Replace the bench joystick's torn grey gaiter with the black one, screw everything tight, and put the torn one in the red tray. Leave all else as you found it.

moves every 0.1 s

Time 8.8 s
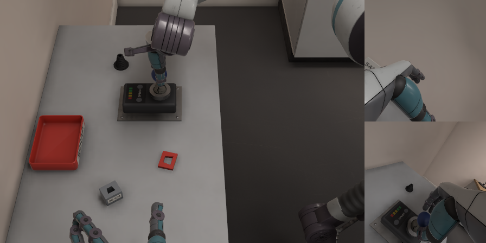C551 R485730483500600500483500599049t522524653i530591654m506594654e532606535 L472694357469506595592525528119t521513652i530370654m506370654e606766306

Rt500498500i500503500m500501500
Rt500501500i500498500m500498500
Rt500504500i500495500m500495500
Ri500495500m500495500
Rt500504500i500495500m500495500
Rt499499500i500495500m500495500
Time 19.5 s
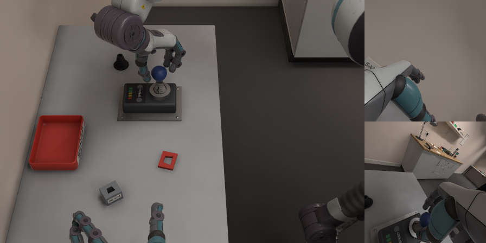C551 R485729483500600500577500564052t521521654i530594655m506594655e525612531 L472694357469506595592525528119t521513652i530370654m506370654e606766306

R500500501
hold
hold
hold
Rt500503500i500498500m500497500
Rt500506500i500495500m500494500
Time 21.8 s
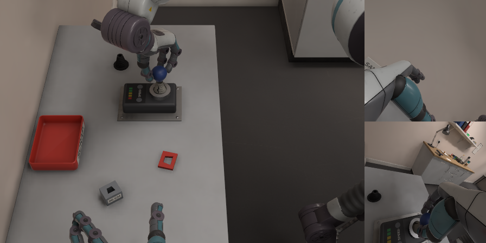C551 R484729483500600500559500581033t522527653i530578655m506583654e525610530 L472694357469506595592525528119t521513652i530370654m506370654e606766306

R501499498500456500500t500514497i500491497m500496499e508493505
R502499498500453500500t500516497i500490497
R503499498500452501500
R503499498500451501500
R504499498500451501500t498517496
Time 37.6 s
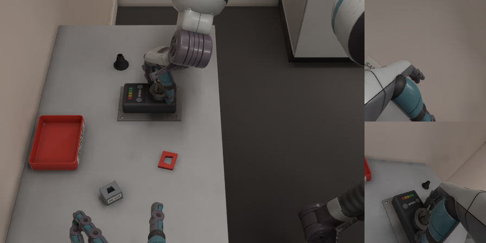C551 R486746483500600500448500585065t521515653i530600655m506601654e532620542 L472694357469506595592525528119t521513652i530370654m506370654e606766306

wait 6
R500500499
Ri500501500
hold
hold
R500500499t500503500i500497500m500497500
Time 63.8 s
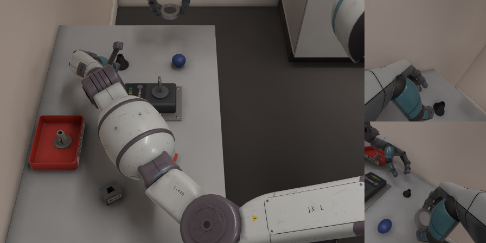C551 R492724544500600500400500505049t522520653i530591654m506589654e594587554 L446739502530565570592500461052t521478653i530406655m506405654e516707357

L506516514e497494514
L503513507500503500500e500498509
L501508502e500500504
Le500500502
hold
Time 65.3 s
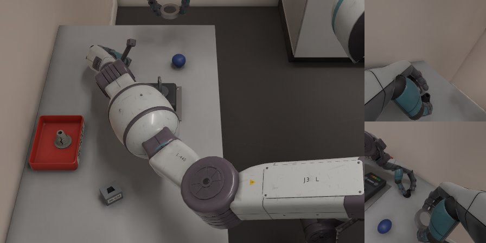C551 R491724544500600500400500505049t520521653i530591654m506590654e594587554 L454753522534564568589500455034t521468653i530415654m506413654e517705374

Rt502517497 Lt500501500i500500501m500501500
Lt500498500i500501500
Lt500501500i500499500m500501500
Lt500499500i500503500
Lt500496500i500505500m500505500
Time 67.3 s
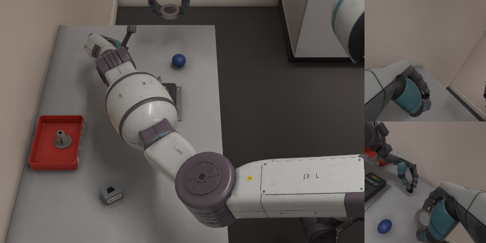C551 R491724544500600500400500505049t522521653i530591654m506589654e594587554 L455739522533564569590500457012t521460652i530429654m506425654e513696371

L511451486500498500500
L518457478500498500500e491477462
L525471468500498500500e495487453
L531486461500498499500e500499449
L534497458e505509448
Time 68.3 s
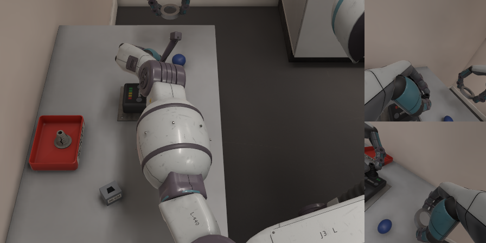C551 R491724544500600500400500505049t522521653i530591654m506589654e594587554 L480722489526564572594501465012t521460652i530429654m505425654e515696327

L517503480e508505478
L512503486e506503484
L506503492e503501492
Le501499497
Rt500518497
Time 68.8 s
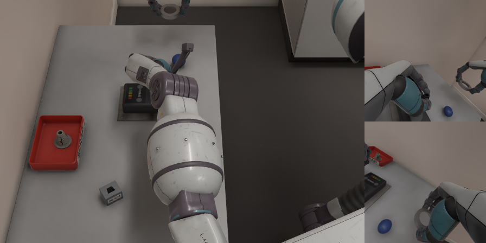C551 R491724544500600500400500505049t522521653i530591654m506589654e594587554 L486723482527564572594500465012t521460652i530429654m505425654e518698320

hold
L500501500
L500505500
L499510501
L499515501
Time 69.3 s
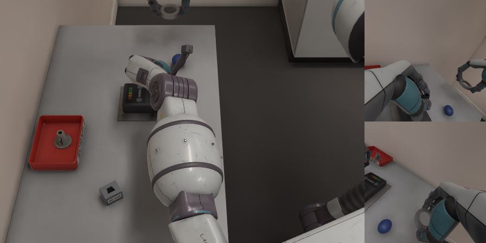C551 R492724544500600500400500505049t522521653i530591654m506589654e594587554 L486725482527564572594500465012t521460652i530429654m505425654e518699320

L499518501
L499521500e504511501
L500522500e504511501
L500520500e505511501
L500517500e504510501
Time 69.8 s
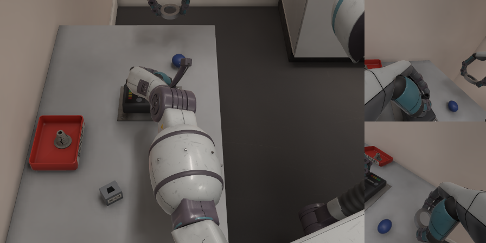C551 R491724544500600500400500505049t522521653i530591654m506589654e594587554 L485735482527564572594500465013t521461653i530429654m505425654e521705321

L500513500e503508501
L500511500e503507501
L500506500e502504501
L500504500e501502500
Le500502500
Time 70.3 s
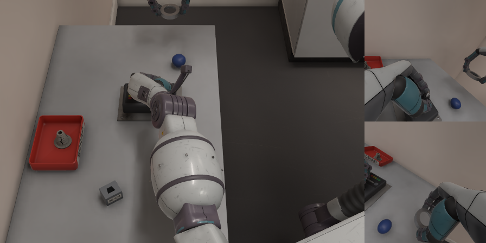C551 R491724544500600500400500505049t522521653i530591654m506589654e594587554 L485740482527564572594500465016t521462653i530428655m505424654e522707321

hold
hold
hold
Lt500495499i500503499m500502499
L500502500t500499500i500499500m500501500
Lt500501500m500499500
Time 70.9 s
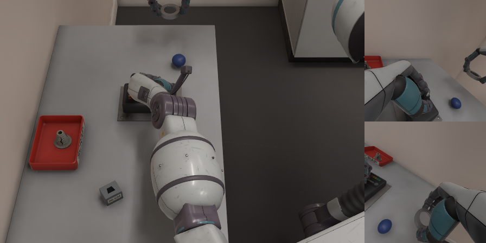C551 R492724544500600500400500505049t522521653i530591654m506589654e594587554 L485740482527564572594500465018t522464653i530427655m505423654e522707321

hold
L499499499t500501500i500499500m500499500
L498496496t500501500m500498500
L495489488t500505500i500495500m500494500
R500500498 L493482480t500508499i500489499m500491500
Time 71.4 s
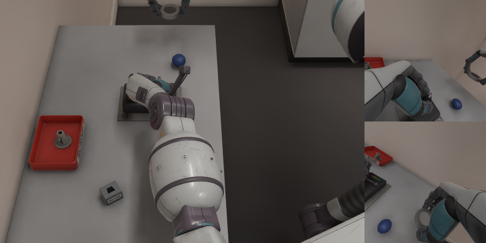C551 R491724545500600500400500505049t522521653i530591654m506589654e594587554 L484737479527564572594500465026t522467653i530423655m505419654e522706319

R499499490 L493475470t500510499i500486499m500490500e500475473
R498499480 L496472464500500500500t500510500i500486500m500489500e503471466
R497499470 L500470459t500511500i500487500m501489500e507470461
R497500462 L504471457t500509500i500490500m501491500e510472459
R495500455t502518497i499490498 L507472456t500505500e513473459
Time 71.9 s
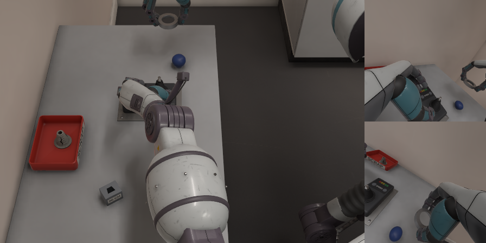C551 R490724531500600500400500505049t521521653i530591654m506589654e594590556 L483723459526564572594500466058t522482653i530403654m506403654e524693301

R494500450e488515508 L509473455t500501500e517473458
R494499448e485517508 L510473455e519472458
R495500448e482521509 L511474455e522472459
R495499448e479524509 L511474456e524472460
R494499449e474526509 L511473456e526471460
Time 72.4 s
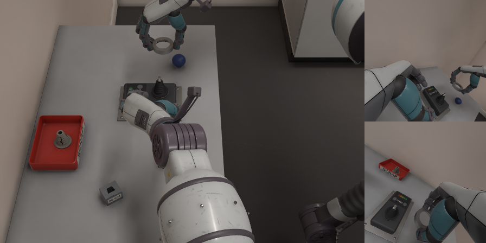C551 R487724506500600500400500505049t522521653i530592654m506589654e586600561 L488710438526564572594500466060t522482653i530402654m506402654e535680280

R494501449e470530508 L511475456e529472463
R495504451e467533506 L511474455e532473464
R496515461499500501500e468538507 L511475456e533476466
R498526473e474552511 L511475457e534479468
R499531487e486560516 L510475459e534482470
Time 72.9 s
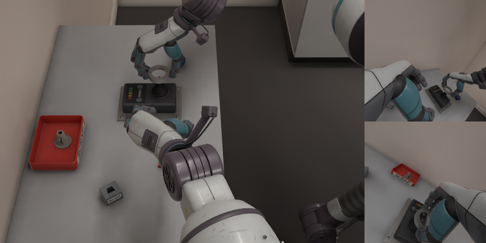C551 R484732483500600500400500505049t522521653i530592654m506589654e570619565 L494696413526564572594500466060t522482653i530402654m506402654e551667261

R500531497e493550512 L510476461e534486473
R500525500e494530506 L509479466e531490477
R500518500500500500500e494516502 L507483470e526493483
R500510499 L505487476e521495487
L503491483
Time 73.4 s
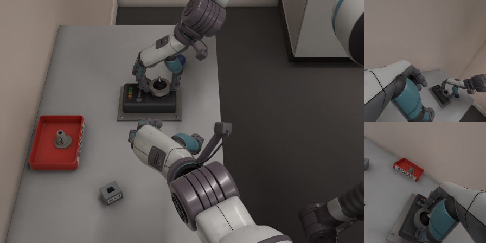C551 R485742483500600500400500505049t522521653i530592654m506589654e567634569 L497687397527564572594500465060t522482653i530402654m506402654e566662250

L502495492
hold
hold
hold
R500503500
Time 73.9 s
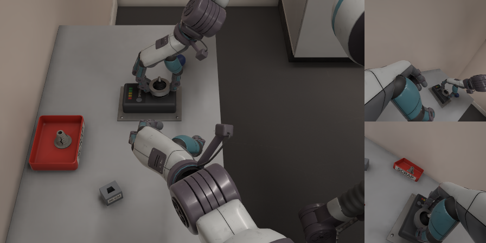C551 R484742483500600500400500505049t522521653i530592654m506589654e567634569 L498686396527564572594500465060t522482653i530402654m506402654e568662249

R500506500
R500508500
R500507500
R500505500t500518497m500493497
R500502500500502500500
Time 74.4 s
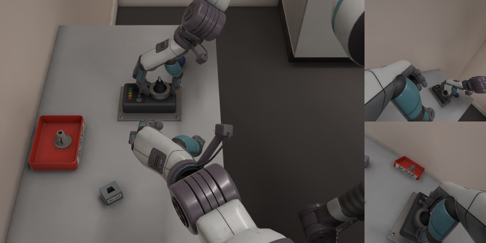C551 R484745483500600500400500506049t522520653i530591654m506589654e566636569 L498686396527564572594500465060t522482653i530402654m506402654e568662249

R500501500500509500500
R500501500500518500500
R500500501500527500500
R500500501501533500500
R501500500501539499500
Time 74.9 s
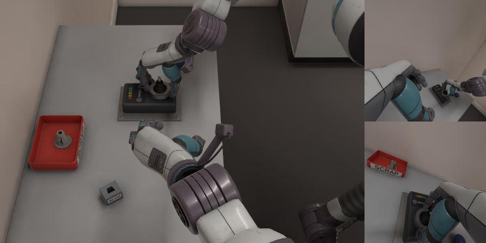C551 R485745483499600499409500540049t522520653i530591654m505589653e555634563 L498686396527564572594500465060t522482653i530402654m506402654e568662249

R500500500501545499500
R500500500501548499500
R501500500501549499500
R501500499501548499500 L500500500
R501499499501546499500
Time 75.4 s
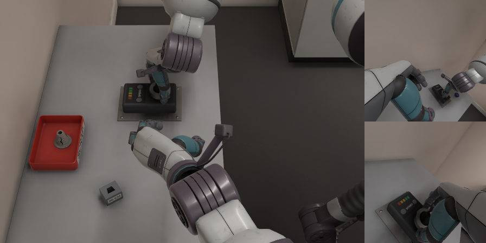C551 R485745482498600499477500597049t522521653i530591654m505589653e530628544 L497686396527564572594500465060t522482653i530402654m506402654e568662249

R500498499501539498500e479503481
R500497499501530498500
R500497500500518499500
hold
hold
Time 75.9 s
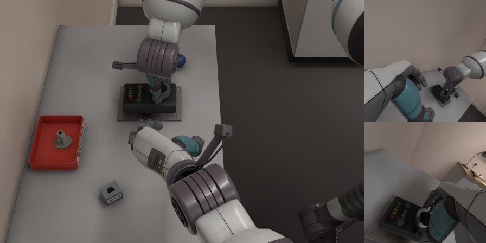C551 R485745482499600500514500599049t521521653i530592654m505589654e524629538 L497686396527564572594500465060t522482653i530402654m506402654e568662249

hold
Rt501517498i499490499m501493499
R498496500500497500500t500508499i500495499m500497499
R495494501500493500500t500499500i500500499m500500499
R491494505500491500500i500501500m500500499
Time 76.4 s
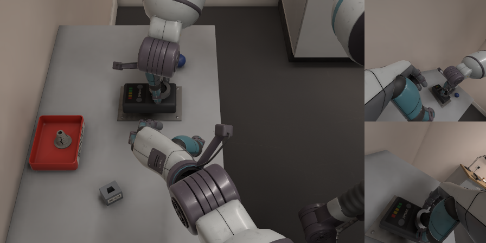C551 R484744482500600500508500600052t521519653i530591654m505591654e524628538 L498686396527564572594500465060t522482653i530402654m506402654e568662249

R489495510500491500500m500500499
R487499516500491500500t501501500i500502501m501500500
R486501520500491500500t501502500i500502500m500502500
R489502525500491500500t500501500i500505500m500506501
R494502527500491500500t498502500i500507500m500510501e522507523
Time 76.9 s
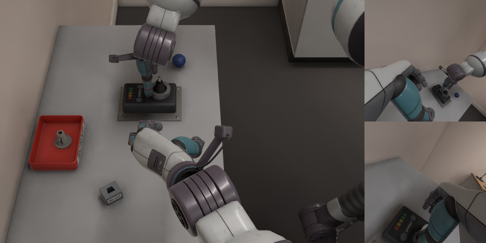C551 R477743491500600499492500600064t526511654i530596655m505594654e530627544 L497686395527564572594500465060t522482653i530402654m506402654e568662249

R504502526500491500500t495503499i500506500
R513502523501491500500t493504499
R521503515501490500500t489504499
R527503505501490500500t486500500i500501500
R527503493501490500500t485494500
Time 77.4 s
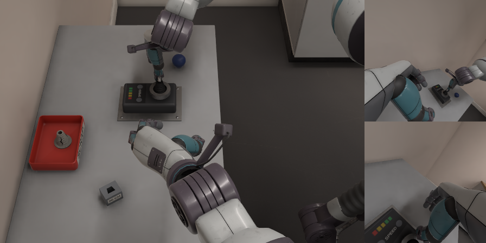C551 R484743499499600500477500597054t522526652i530601655m506601654e543631556 L498686396527564572594500465060t522482653i530402654m506402654e568662249

R521503484501489500500t489488500
R512503476500490499500t494484501
R503503473500491499500t500486501e484495488
R493502474500491499500t504490501
R484501478500491500500t506495501
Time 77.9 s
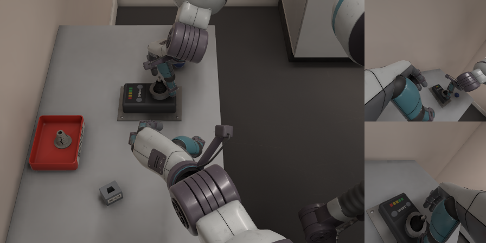C551 R486743487500600500460500592073t514508653i530601655m506601654e538630552 L498686396527564572594500465060t522482653i530402654m506402654e568662249

R477500486500491500500t507499500
R473500494500491500500t507502500
R472500504500491500500t507505500
R475501512500491501500t505508501
R483501520499491501500t502511501e520508519
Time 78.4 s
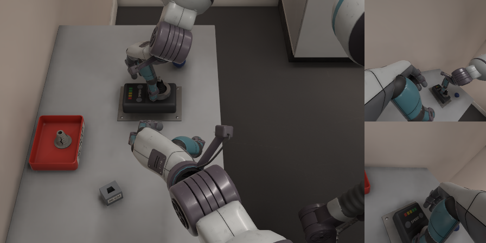C551 R473743487500600500446500584076t526505653i530601655m506601654e534627548 L497686395527564572594500465060t522482653i530402654m506402654e568662249

R492501525499491501500t499512500e527511524
R503502526500491500500t495512500e532514528
R513503522500490500500t491508500
R522503514500490500500t488502500
R526503505500490501500t489495500
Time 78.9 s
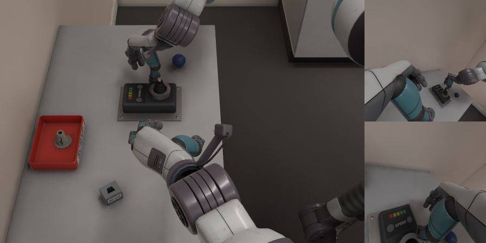C551 R475743497500600499435501576055t525526653i530601655m506601654e550633560 L497686396527564572594500465060t522482653i530402654m506402654e568662249

R525502493500490501500t491490500
R522501483500490500500t494485500
R514500475500491500500t499484501
R505501471500491500500t504486501
R493501472500491500500t508491501
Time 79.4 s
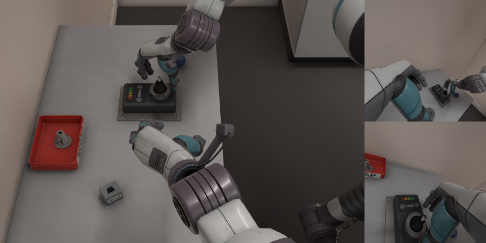C551 R483744488499600500422499562072t513509653i530601655m506601654e552634562 L498686396527564572594500465060t522482653i530402654m506402654e568662249

R485501475500492499500t509497501
R478501483500492500500t509502501
R474501491500491500500t508506501e489496492
R473501503499491500500t506509500e501502501
R476501512499491501500t502512500
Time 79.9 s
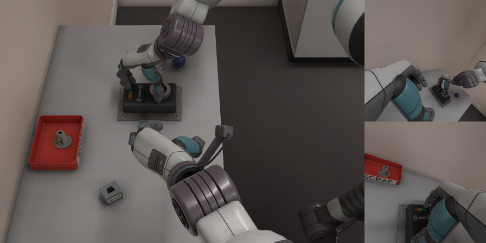C551 R473744481501600500414500550077t526504653i530601655m506601654e543629555 L498686395527564572594500465060t522482653i530402654m506402654e568662249

R484502520499491501500t498513500
R493502524500491501500t493511500
R504503525500491500500
R514503521500490500500t488500500
R522503512500490501500t490495500
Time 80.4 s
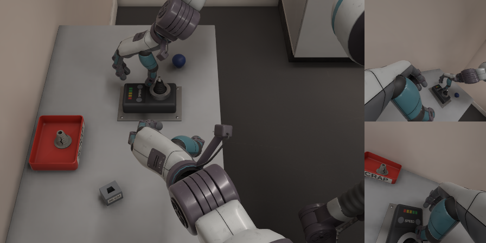C551 R470743493500600500406500535055t524526652i530601655m506601654e557635564 L497686396527564572594500465060t522482653i530402654m506402654e568662249

R526503502500490501500t491490500
R526503491500491500500t495487501
R523502482500491500500t500487501e515519508
R515501475499491500500t504488501e498501499
R507502472499491500500t509492501e482486490
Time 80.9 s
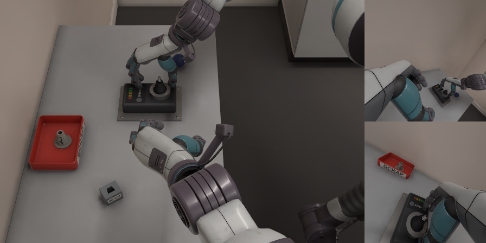C551 R481744486500600500402500519072t512508652i530601655m506601654e568645571 L498686396527564572594500465060t522482653i530402654m506402654e568662249

R496500472500491500500t510497501
R488501474500491500500t511503501
R483500477499492500500t508508501
R481500481499492500500t506512501
R479497485499491500500t502513500
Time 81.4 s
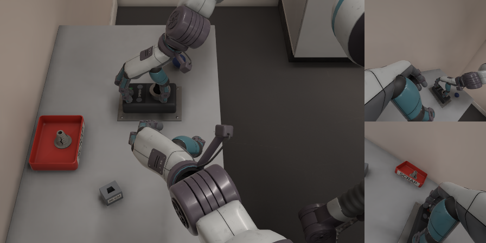C551 R474744474500600501400500503070t525510654i530601655m506601654e552632561 L498686396527564572594500465060t522482653i530402654m506402654e568662249

R482493489499491500500t500510500
R506493493499491500500t498504500
R531497498499491500500t496500500
R535501507499493501500
R523502514500495501500
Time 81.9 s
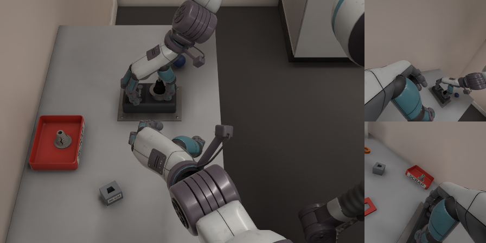C551 R481742474499600500401499488065t522516653i530601655m506601654e558633565 L498686396527564572594500465060t522482653i530402654m506402654e568662249

R514504517500496500500e536528522
R511505516500496499500e541542523
R507507516500497499500e534535517
R504508516e521518508
R500504511e509502503
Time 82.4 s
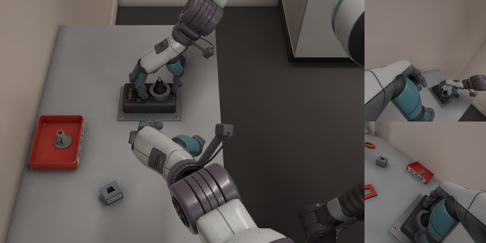C551 R485745483500600500401500483065t522515653i530601655m506601654e575648573 L498686396527564572594500465060t522482653i530402654m506402654e568662249

R500502504500500500500
hold
R500501500
Rt500501500i500499500m500499500
Rt500505500i500495500m500495500
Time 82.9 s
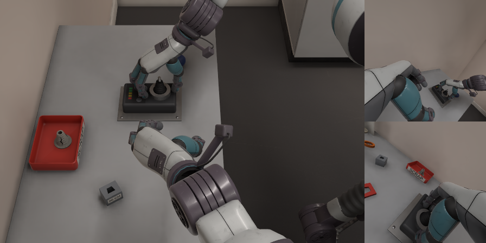C551 R485745483500600500401500483065t522516653i530601655m506600654e576648574 L498686396527564572594500465060t522482653i530402654m506402654e568662249

hold
Ri500495500m500495500
Rt500499500i500495500m500495500
Ri500495500m500495500
Ri500495500m500495500
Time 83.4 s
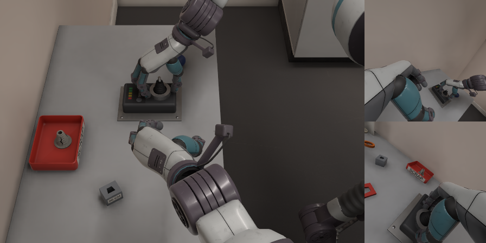C551 R485745483500600500401500483054t522517653i530593655m506592654e576648574 L498686396527564572594500465060t522482653i530402654m506402654e568662249

Ri500499500m500495500
Rt500505500i500497500m500499500
Rt501518498i500490498m500496499
Rt502530494i499482496m501492497
Rt502533493i499479495m501489497
Rt502534492i499477494m501487496
R500500500500505500500
R500500500500510500500e498513501
